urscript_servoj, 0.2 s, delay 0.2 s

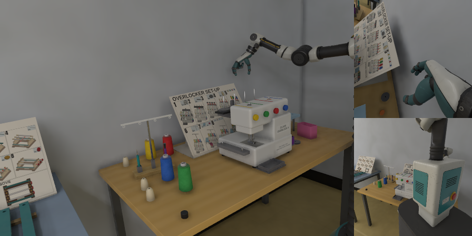R joints 71 56 43 37 -85 -27, 472 -725 1092, 0 -2 -100, 97 -24 1, 69, tips 15 5 124, 24 88 126, 6 88 125, -10 41 66, -21 39 60. Torso joints 333. Base. Camera 1021 994 1277, -5 -97 -25, -99 8 -10
servoj([1.2471, 0.9733, 0.7496, 0.6387, -1.4872, -0.4682])
rq_move(73)
set_thumb([0.015, 0.005, 0.124])
set_index([0.024, 0.088, 0.126])
set_middle([0.006, 0.088, 0.125])
set_ring([-0.010, 0.041, 0.066])
set_little([-0.021, 0.039, 0.060])
set_torso([0.333])
set_base([0.000, 0.000, 0.0000])

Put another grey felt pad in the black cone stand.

servoj([1.1974, 1.0025, 0.8140, 0.7006, -1.4913, -0.4353])
set_thumb([0.015, 0.004, 0.124])
set_torso([0.300])
